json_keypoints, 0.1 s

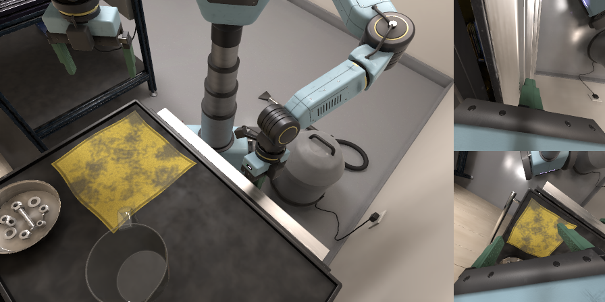R 397 -281 335, 0 0 -100, 0 100 0, 110. L 537 75 89, 22 -6 -97, -55 81 -18, 0. Camera 845 -72 735, -54 9 -84, 2 100 9
{"right": {"points": [397.0, -281.1, 455.1, 397.1, -346.1, 335.1, 397.1, -216.1, 335.1]}, "left": {"points": [510.3, 82.4, 205.4, 531.0, 83.1, 86.8, 542.1, 66.8, 90.3]}}

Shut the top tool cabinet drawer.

{"right": {"points": [397.3, -281.0, 455.0, 397.3, -346.0, 335.0, 397.3, -216.0, 335.1]}, "left": {"points": [517.3, 75.4, 206.1, 539.1, 76.0, 87.6, 550.2, 59.6, 91.3]}}
